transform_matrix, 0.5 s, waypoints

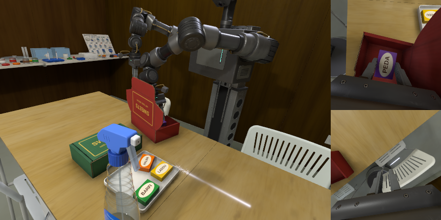R 482 -272 181, 0 0 -100, -12 -99 0, 18. L 532 92 69, -3 45 -89, 100 7 0, 47. Base. Camera 931 698 457, -53 -74 -42, -83 56 7
right matrix: 0.993 -0.116 0.001 0.482 -0.116 -0.993 -0.001 -0.272 0.001 0.001 -1.000 0.181; gripper: 0.018
left matrix: -0.062 0.997 -0.035 0.532 0.892 0.071 0.446 0.092 0.447 -0.003 -0.894 0.069; gripper: 0.047
base: 0.000 0.000 0.000

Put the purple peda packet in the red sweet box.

right matrix: 0.993 -0.116 0.000 0.482 -0.116 -0.993 -0.001 -0.272 0.000 0.001 -1.000 0.181
left matrix: -0.060 0.998 -0.030 0.533 0.894 0.067 0.443 0.091 0.444 0.000 -0.896 0.022; gripper: 0.046
